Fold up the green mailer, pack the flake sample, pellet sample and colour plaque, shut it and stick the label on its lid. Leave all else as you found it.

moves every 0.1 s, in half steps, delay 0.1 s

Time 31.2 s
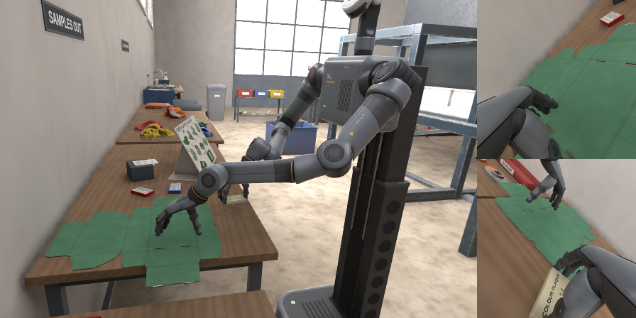C516 R498622525500600500409500460080t517499624i528595625m506597625r483594621e560561616 L455623461498600500599502486096t517513622i529395624m506392624r482393621e567557450

R435494586500504500500
R435496586500504500500
R433498585500504500500
R433502585t502515501r500497500
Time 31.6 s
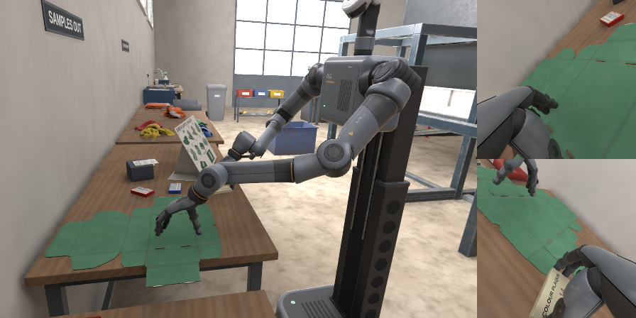C516 R482621547500600500407500463080t517499624i528595625m506597625r483594621e557551627 L455623462498600500599502486096t517513622i529395624m506392624r482393621e567557450

R433506583500504500500
R433510583
R436514580502504500500e480474508
R450518564
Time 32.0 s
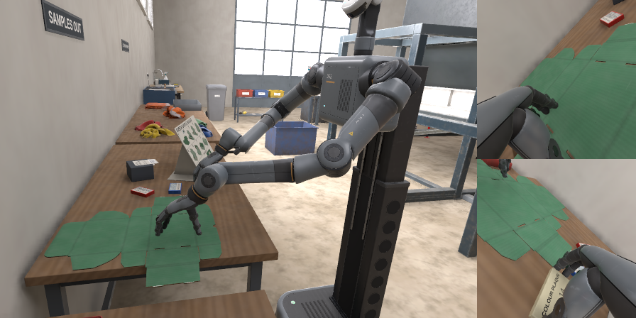C516 R467623565500600500406500465080t517499624i528595625m506597625r483593621e553545630 L455623462498600500599502486096t517513622i529395624m506392624r482393621e567557450

R465524543500502502500
R485540521
R497550505
R502542500
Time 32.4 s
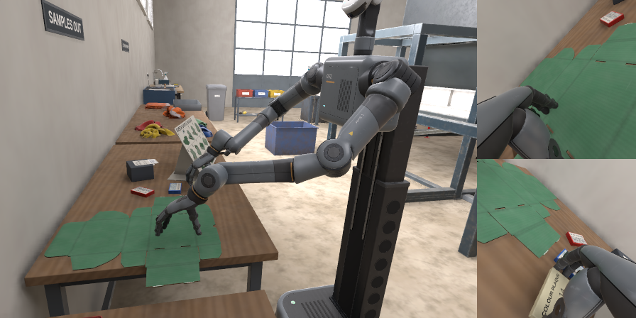C516 R461630574500600500406500466080t517499624i528595625m506597625r483593621e552547627 L455623462498600500599502486096t517513622i529395624m506392624r482393621e567557450

R500522498
R500508498r500497501
R502506500
hold
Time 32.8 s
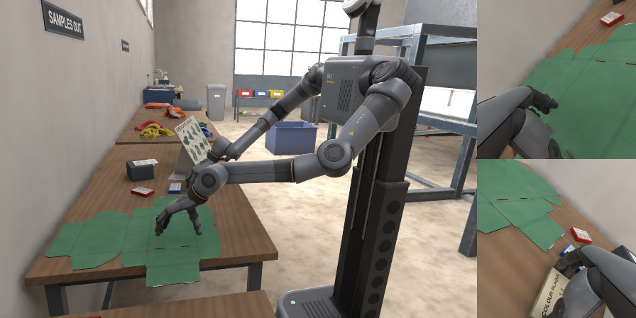C516 R460634573499600500406499466080t518499624i528595625m506596624r483593621e552549626 L455622462498600500599502486096t517513622i529395624m506392624r482393621e567556450

hold
R498500500500500500500
hold
R500502500r500498500
hold
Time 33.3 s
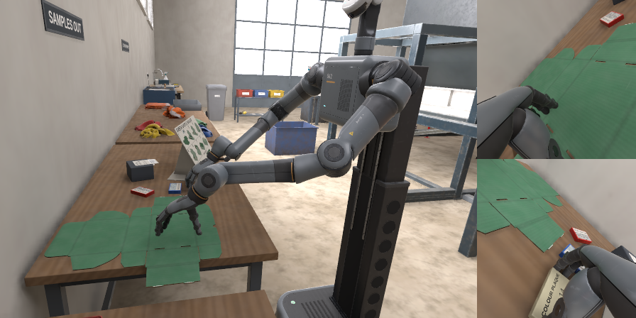C516 R460634573499600500406499466080t518499624i528595625m506596625r483593621e552549626 L455623462498600500599502486096t517513622i529395624m506392624r482393621e567557450

R500500500500500500500
hold
hold
hold
hold
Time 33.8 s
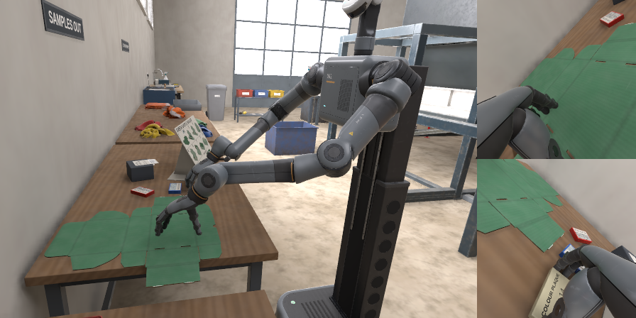C516 R460634573499600500406499466080t518499624i528595625m506596625r483593621e552549626 L455623462498600500599502486096t517513622i529395624m506392624r482393621e567557450

hold
R500500500
Rt500515501i500491501
hold
R500502500t500509501i500494501m500498500r500499500 L503500503
R502504500500500498500t500501500i500499500m500499500r500499500 L512500509500498500500
R504504501499500498500t500499500i500501500m500501500r500501500 L516500512
R504502501t500499500i500502500m500502500r500502500 L509500506500498500500
